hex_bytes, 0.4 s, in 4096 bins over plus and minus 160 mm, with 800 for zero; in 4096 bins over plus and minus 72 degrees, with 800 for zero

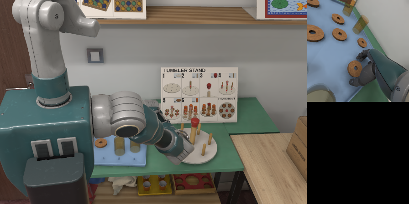R -62 947 1123, 2 100 -2, -60 2 80, 74, tips 15 2 125, 24 91 125, 6 91 126, -10 40 66, -22 39 59. Base. Camera 1867, 2 56 83, 100 -4 0

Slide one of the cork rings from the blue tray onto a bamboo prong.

7FE7F681B80080080050E8008368008007C28008067BD7FA800800800800800800800800800
